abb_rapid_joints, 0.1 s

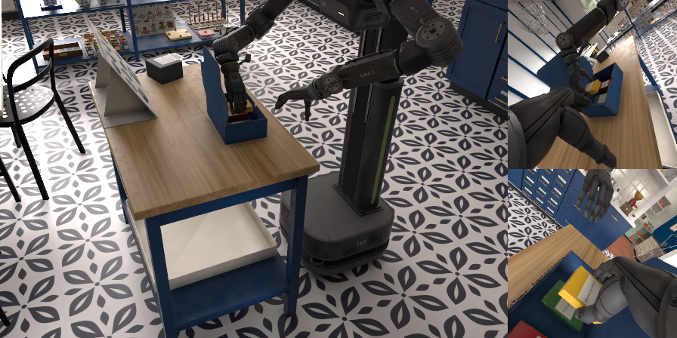R joints 41 13 -54 80 64 -68 -43, 490 44 880, 0 1 -100, 6 100 1, 50, tips 13 8 105, 18 71 105, 3 71 105, -10 71 102, -23 72 92. L joints 55 82 -96 127 60 -12 -2, 368 211 917, 15 -18 -97, -56 80 -23, 81, tips 13 10 103, 18 -89 104, 3 -89 105, -11 -90 102, -24 -88 86. Torso joints 802. Base. Camera 1010 1379 1651, -32 -74 -59, -92 39 0
T_ROB_R: MoveAbsJ [41.4,13.3,-53.8,79.8,64.3,-68.1,-42.7], vmax, fine, tool0;
T_ROB_R: g_MoveTo 49.8;
T_ROB_R: Set_thumb [12.7,8.4,104.6];
T_ROB_R: Set_index [17.5,70.8,105.4];
T_ROB_R: Set_middle [3.3,70.9,105.5];
T_ROB_R: Set_ring [-10.3,71.2,102.4];
T_ROB_R: Set_little [-22.9,72.3,92.0];
T_ROB_L: MoveAbsJ [54.7,82.0,-95.8,127.1,59.6,-11.6,-2.4], vmax, fine, tool0;
T_ROB_L: g_MoveTo 80.6;
T_ROB_L: Set_thumb [13.0,10.4,103.2];
T_ROB_L: Set_index [17.6,-89.2,104.2];
T_ROB_L: Set_middle [3.1,-89.3,105.3];
T_ROB_L: Set_ring [-10.8,-90.1,102.5];
T_ROB_L: Set_little [-23.8,-87.9,85.7];
Set_torso [801.8];
Set_base [0.0,0.0,0.0];

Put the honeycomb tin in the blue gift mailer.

T_ROB_R: MoveAbsJ [39.5,11.6,-54.4,73.2,64.3,-63.9,-48.1], vmax, fine, tool0;
T_ROB_R: g_MoveTo 34.7;
T_ROB_R: Set_thumb [12.8,30.2,101.6];
T_ROB_R: Set_index [17.5,59.8,104.4];
T_ROB_R: Set_middle [3.7,62.9,104.4];
T_ROB_R: Set_ring [-10.1,68.5,102.3];
T_ROB_L: Set_thumb [13.0,10.2,103.5];
T_ROB_L: Set_index [17.5,-89.4,104.3];
T_ROB_L: Set_middle [3.1,-89.4,105.3];
T_ROB_L: Set_ring [-10.7,-90.1,102.5];
T_ROB_L: Set_little [-23.6,-87.7,86.1];
Set_base [0.0,-0.2,0.0];
